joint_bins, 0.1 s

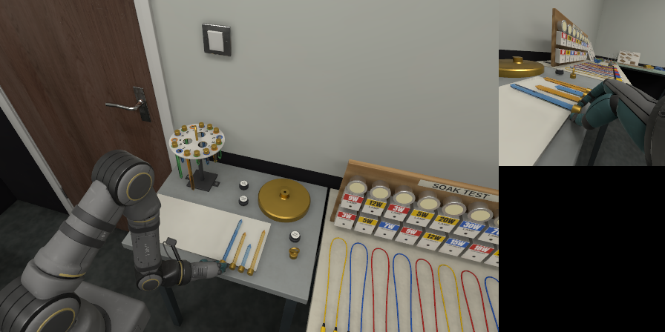R joints 15 54 -2 139 35 -73 53, 375 -200 14, 64 -20 -74, 0 -97 26, 3, tips 14 27 104, 13 52 105, 5 34 54. Torso joints 579. Base. Camera -36 -402 847, 69 21 -69, 30 -95 1

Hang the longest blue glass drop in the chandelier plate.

128 125 128 130 128 129 128 0 128 128 128 128 128 128 128 128 128 128 128 128 128
